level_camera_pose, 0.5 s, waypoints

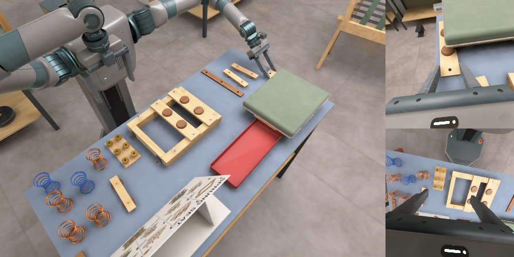R -278 579 586, 0 100 0, 68 0 73, 128. L 406 893 1001, 53 67 -52, -70 0 -71, 57. Base. Camera 1771, -2 82 58, 100 2 0
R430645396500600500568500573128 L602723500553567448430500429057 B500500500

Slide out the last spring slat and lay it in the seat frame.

L590723518553567448430500429045
